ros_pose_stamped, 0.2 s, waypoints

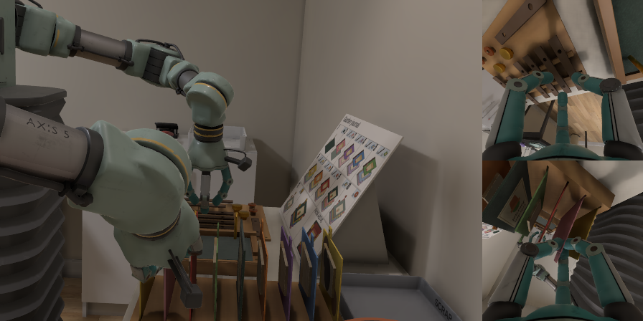R 402 -249 917, 8 80 -60, -100 8 -2, 0, tips 0 -8 146, 6 4 145, -5 4 145. L 477 183 873, 2 24 -97, -8 -97 -24, 34, tips 0 25 146, 22 -13 146, -22 -13 146. Base. Camera 414 -905 1168, 12 98 -18, 99 -11 6
right_pose: {position: {x: 0.4015, y: -0.2493, z: 0.9171}, orientation: {x: -0.610, y: 0.655, z: 0.296, w: 0.334}}
right_gripper: {position: 0.0000}
right_thumb: {thumb_x: 0.0000, thumb_y: -0.0076, thumb_z: 0.1459}
right_index: {index_x: 0.0058, index_y: 0.0043, index_z: 0.1450}
right_middle: {middle_x: -0.0046, middle_y: 0.0044, middle_z: 0.1454}
left_pose: {position: {x: 0.4766, y: 0.1832, z: 0.8733}, orientation: {x: -0.992, y: 0.041, z: -0.005, w: 0.119}}
left_gripper: {position: 0.0344}
left_thumb: {thumb_x: 0.0000, thumb_y: 0.0251, thumb_z: 0.1463}
left_index: {index_x: 0.0218, index_y: -0.0127, index_z: 0.1465}
left_middle: {middle_x: -0.0218, middle_y: -0.0127, middle_z: 0.1465}
base: {forward: 0.0000, left: 0.0000, turn_left: 0.000}

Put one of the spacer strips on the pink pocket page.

right_pose: {position: {x: 0.4013, y: -0.2494, z: 0.9173}, orientation: {x: -0.610, y: 0.655, z: 0.296, w: 0.334}}
right_gripper: {position: 0.0238}
right_thumb: {thumb_x: 0.0000, thumb_y: 0.0142, thumb_z: 0.1321}
right_index: {index_x: -0.0193, index_y: -0.0111, index_z: 0.1231}
right_middle: {middle_x: 0.0193, middle_y: -0.0116, middle_z: 0.1245}
left_pose: {position: {x: 0.4765, y: 0.1833, z: 0.8731}, orientation: {x: -0.992, y: 0.041, z: -0.005, w: 0.119}}
left_gripper: {position: 0.0347}
left_thumb: {thumb_x: 0.0000, thumb_y: 0.0250, thumb_z: 0.1462}
left_index: {index_x: 0.0222, index_y: -0.0128, index_z: 0.1466}
left_middle: {middle_x: -0.0222, middle_y: -0.0128, middle_z: 0.1466}
base: {forward: -0.0002, left: -0.0001, turn_left: 0.000}
